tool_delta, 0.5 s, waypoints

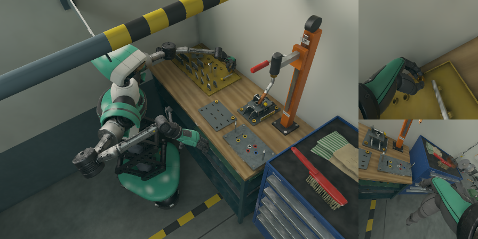R -76 939 631, 0 100 0, 100 0 -1, 96, tips 15 -12 123, 21 106 124, 4 106 125, -13 107 122, -28 104 102. L 203 1187 1439, 0 100 1, -79 0 -61, 13, tips 17 -34 124, 24 -63 125, 6 -61 125, -10 -41 58, -21 -40 53. Base. Camera 1217, -11 76 64, 99 15 0

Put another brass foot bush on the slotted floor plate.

R499499500500500500500 L516523450501499503487t497491497i499503499m500509497r500499498l500499498 B500500500
